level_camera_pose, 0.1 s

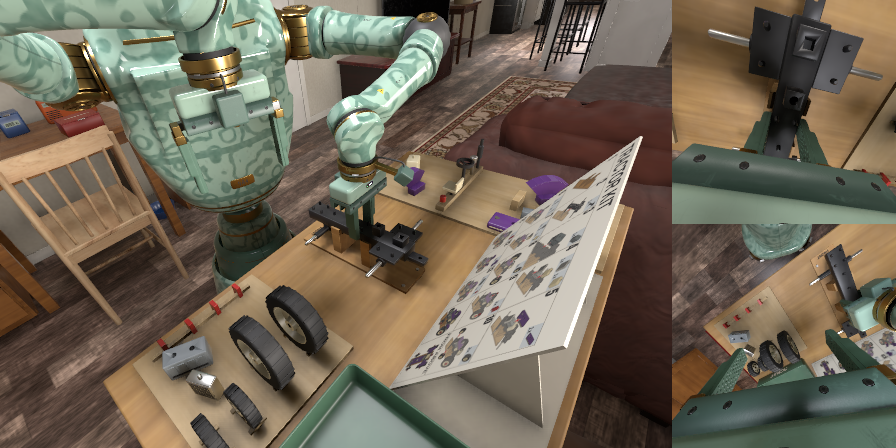R -154 220 425, 0 100 0, 87 0 50, 110. L 11 417 518, 0 100 0, -65 0 -76, 36. Base. Camera 498, -6 61 79, 100 9 0
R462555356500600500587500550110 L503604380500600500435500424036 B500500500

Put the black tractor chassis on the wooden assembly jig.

L503605380500600500435500424001
